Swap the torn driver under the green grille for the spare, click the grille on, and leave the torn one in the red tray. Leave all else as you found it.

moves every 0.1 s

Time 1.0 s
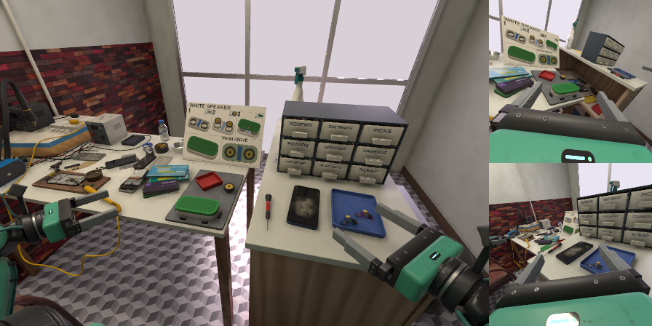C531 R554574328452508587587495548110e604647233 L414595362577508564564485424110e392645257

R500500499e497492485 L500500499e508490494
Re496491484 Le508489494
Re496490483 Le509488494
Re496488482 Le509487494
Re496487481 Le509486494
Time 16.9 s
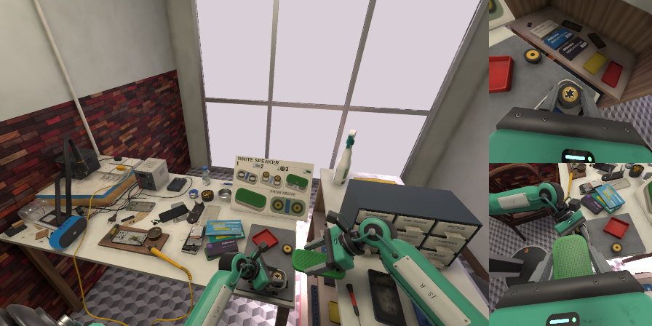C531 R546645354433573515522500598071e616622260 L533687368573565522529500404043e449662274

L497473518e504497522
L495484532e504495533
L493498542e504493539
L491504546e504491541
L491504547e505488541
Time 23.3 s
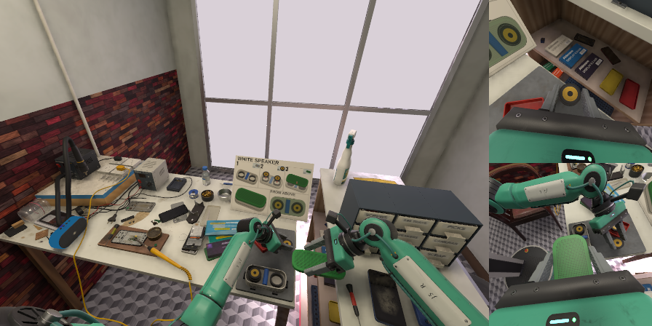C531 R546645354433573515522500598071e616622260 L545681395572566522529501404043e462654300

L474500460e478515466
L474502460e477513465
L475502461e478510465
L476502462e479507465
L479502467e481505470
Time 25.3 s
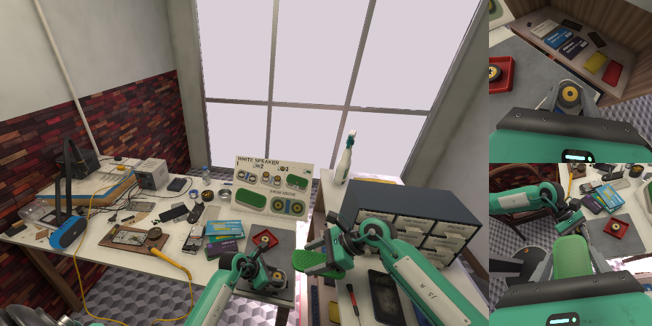C531 R546645354433573515522500598071e616622260 L533689368573565522528500404043e449662274

L499507499
L499505499
L499503499
hold
hold
L499501499
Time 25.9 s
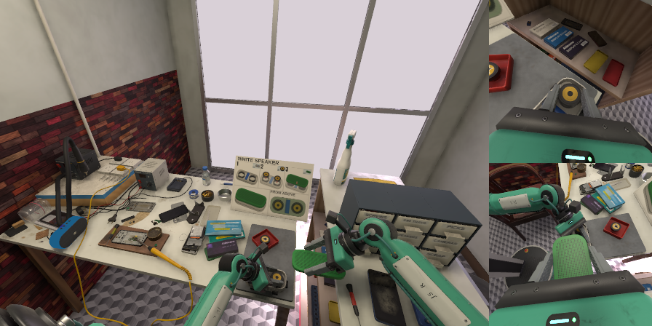C531 R546645354433573515522500598071e616622260 L533690368573565522528501404043e449662274

L499499498500500500511
hold
L499499499
hold
R499500499 L499497498
R493503504 L497489498
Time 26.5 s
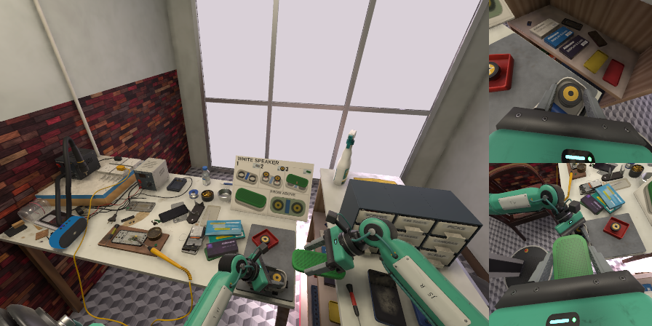C531 R546645354433573515522500598071e616622260 L532690368573565522528501404053e448662273

R486507510 L493481497500500500513
R479516516 L480478497e490500500
R475525520 L465481499500501500517e481500499
R476533519 L455488500e473499499
R481539516 L451495500500500500515e468498497
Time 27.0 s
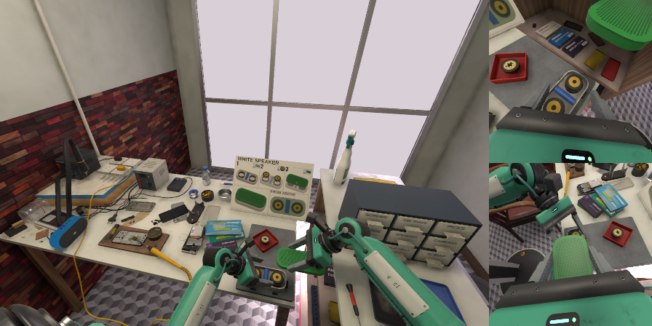C531 R536656363433573515522500598071e605624268 L518681367573565522528501404081e440662272

R486543511 L450497500e468497496
R491544507 L452497500500500500510e470496496
R494540504 L458497500e474495497
R496531503 L466497500500500500504e480496498
R498521501 L477498499
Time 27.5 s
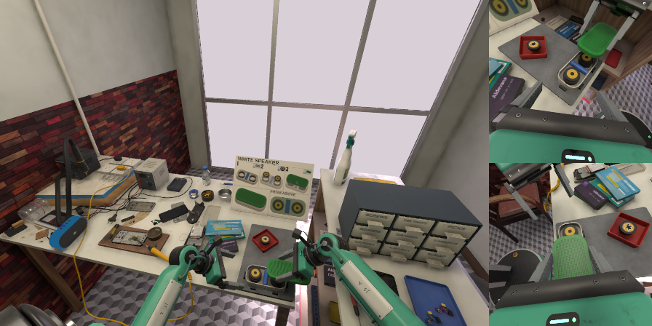C531 R531678368433573515522500598071e594629271 L494680368573565522528501404110e424660269

R500513500 L486499499
R500505500 L494499499
hold
R501499499500500499500
hold
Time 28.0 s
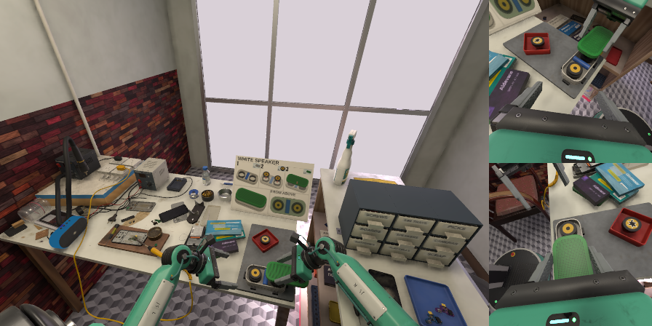C531 R530682368434573515522500598071e592630271 L490680368573565522528501404110e422659269

hold
hold
R501498498
hold
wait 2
R490500501 L501499499
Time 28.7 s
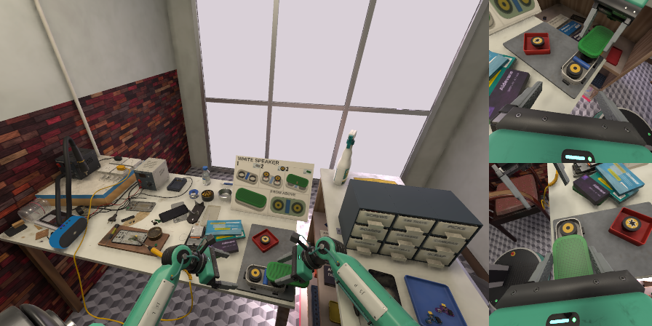C531 R530682368434574515522500598071e593630271 L490680368573565522528501404110e422659269

R479502503500500501500
R470503505
R465504506
R470505505
R480507503
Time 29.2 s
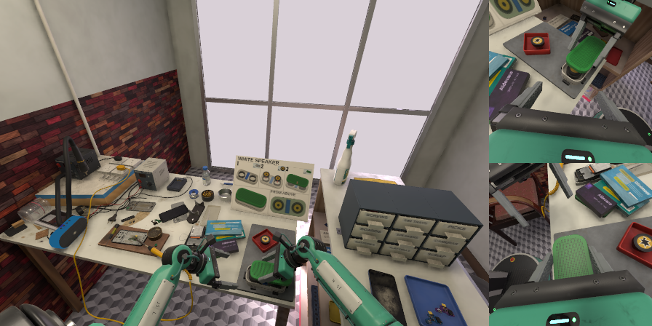C531 R515685371433573515522500598071e582629276 L490680368573565522528501404110e422659269

R490510501
R497513499
R500512498
R500510498500501500500
R501510498
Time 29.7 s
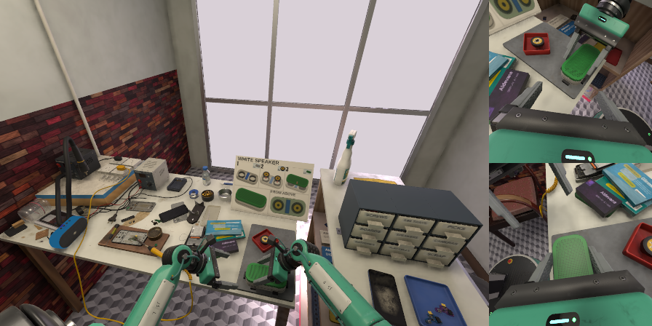C531 R512690372433573515522500598071e578629278 L490680368573565522528501404110e422659269

R501514498
hold
hold
R501507498
R501502498
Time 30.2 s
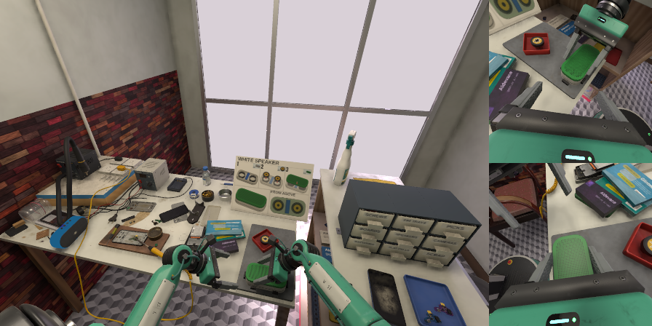C531 R513690373433572515522500597071e577629278 L491681369573565522528501404110e422659270

R501497498e500502498
R500493498
R500492498
hold
hold
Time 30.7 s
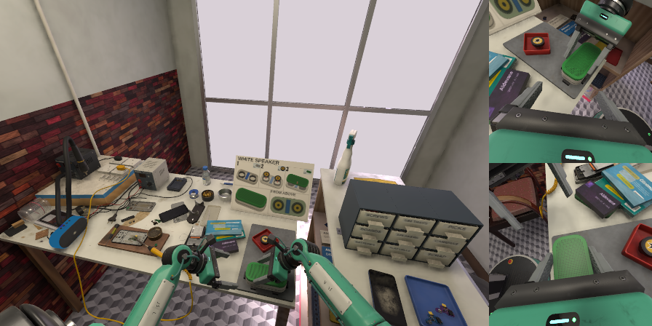C531 R512689372434573515523500597071e578630276 L490680368573565522528501404110e422659269

hold
R501502498
R501504498500500500517
R501503498
hold
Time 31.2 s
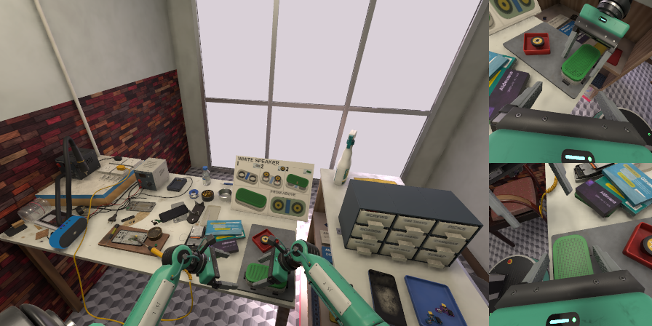C531 R513690372433573515522500597088e577630277 L490680368573565522528501404110e422659269

hold
R501498499
R502490499
R505480498500500500510
R513469495
R521462494500500500519
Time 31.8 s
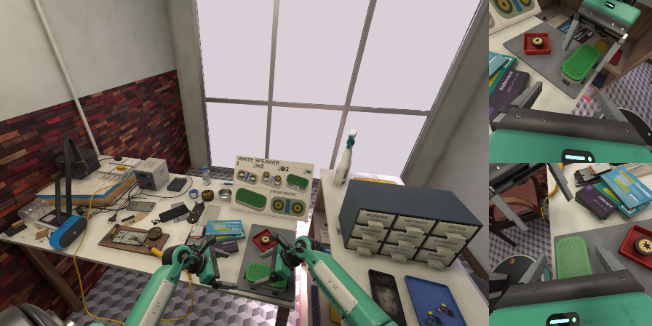C531 R515682371434573515523500597098e583629275 L490680368573565522528501404110e422659269

R523465494
R520472494500499501503
R514481495
R509488497500500500500
R504494498
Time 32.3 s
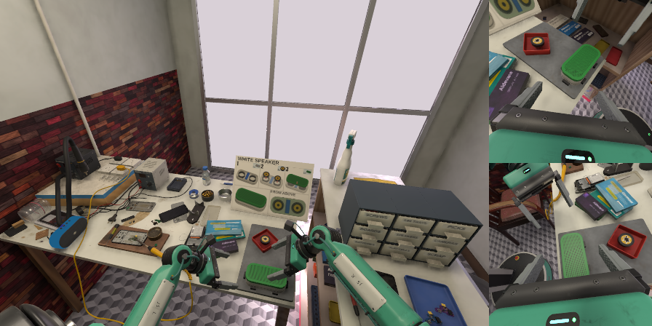C531 R524669369433573515522500597110e593627273 L490680368573565522528501404110e422659269

hold
hold
hold
hold
hold
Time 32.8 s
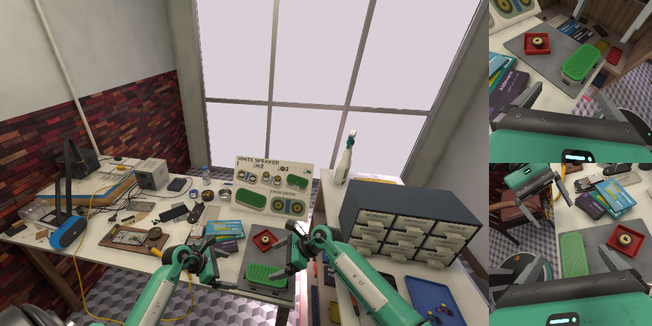C531 R525669369433573515522500597110e594627273 L490680368573565522528501404110e422659269

hold
hold
hold
hold
hold
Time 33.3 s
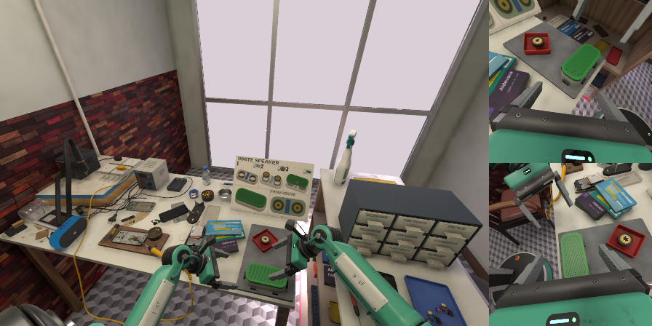C531 R525669369433573515522500597110e594627273 L490680368573565522528501404110e422659269

done
